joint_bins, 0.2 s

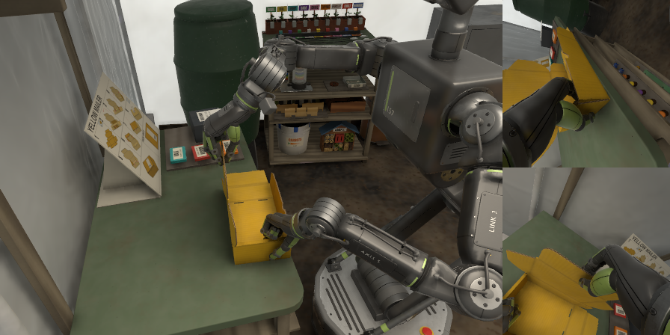R joints 96 8 -79 80 56 -90 72, 571 35 1024, 4 1 -100, 100 -5 4, 0, tips 15 39 124, 23 51 125, 6 51 125, -11 43 56, -22 41 51. L joints 31 43 -37 110 63 -63 -61, 485 152 808, 52 5 -85, 2 100 7, 14, tips 16 -34 124, 23 -64 124, 6 -62 124, -11 -43 54, -22 -42 51. Torso joints 360. Base. Camera 639 728 1504, -15 -79 -59, -98 22 -3

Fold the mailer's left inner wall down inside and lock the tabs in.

128 128 128 129 128 128 128 0 128 128 128 128 128 128 128 128 128 128 128 128 128 128 128 132 129 129 133 126 125 132 0 128 128 128 128 128 128 128 128 128 128 128 128 128 128 128 128 128 128 128
